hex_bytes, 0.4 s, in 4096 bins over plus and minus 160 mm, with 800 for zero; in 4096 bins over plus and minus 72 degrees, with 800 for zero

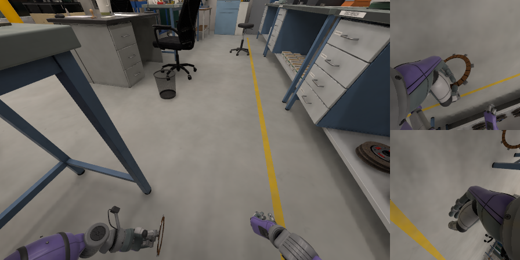R 302 669 140, 52 58 62, -80 58 13, 12, tips 13 23 124, 23 48 124, 7 52 124, -10 44 54. L -135 652 78, 99 9 8, 9 -100 1, 2, tips 17 -34 107, 18 -57 108, 7 -44 64, -10 -42 57. Base. Head 14 45. Camera 894, 0 70 71, 100 0 0

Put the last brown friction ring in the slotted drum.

800800800800800800E0E80080080080080080080080080080080080091092DABB7F38207FDFFF800800800800800800800800800800800800800800800800800
